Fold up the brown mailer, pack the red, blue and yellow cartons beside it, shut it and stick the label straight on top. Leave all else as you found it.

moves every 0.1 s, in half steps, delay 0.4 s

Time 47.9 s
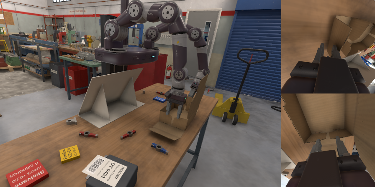C521 R552596428500600499585500447050e531473438 L594601501457584466453448429041e592489527

L451494458509512512500
R496510499 L456492465510510511500
L459492470515508505500
L463492473522508501496
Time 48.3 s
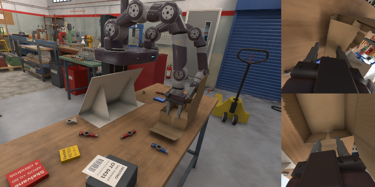C521 R552596428500600499585500447050e531473438 L587598491451580464455442432068e589488520

L468492477526508497500
L473494484528506496495
L477500489530506495500
L479506495530504495495
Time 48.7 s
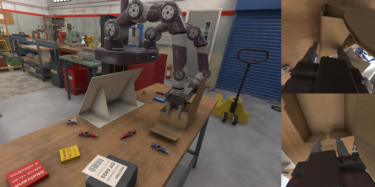C521 R552596428500600500585500447050e531473438 L578596484445580476454447429068e585487510

L481514500530504494500
L483520506531502491494
L484528508526502491500
L488532509523502492500
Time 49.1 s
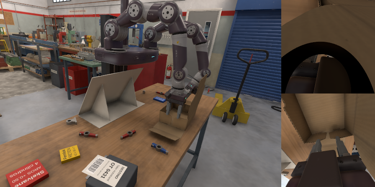C521 R552596427500600500585500447050e531473438 L573596481447585498449465422055e579485500

L493534509520500491500
L499532509517500489492
L502524512519500487500
L507514512519500487500
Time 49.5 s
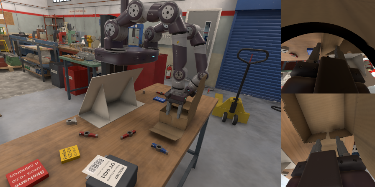C521 R552596427500600500585500447050e531473438 L570601482452586517446486417049e575490493

L505506509512500491500
hold
hold
L501500502499500498494
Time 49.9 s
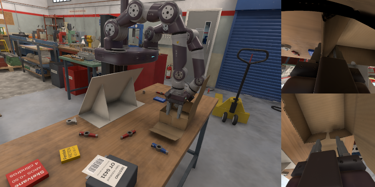C521 R552596427500600500585499447050e531473438 L570606484459587529445502416041e572495490

hold
L499500503
hold
hold
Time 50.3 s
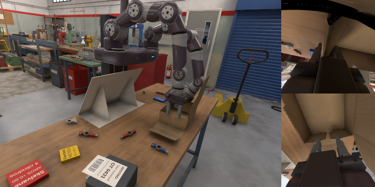C521 R552596427500600500585499447050e531473438 L570607485461586532446506416041e572495490

hold
L499498504504500499496
L500498506
L500498506504502499500
L500498506504502499496
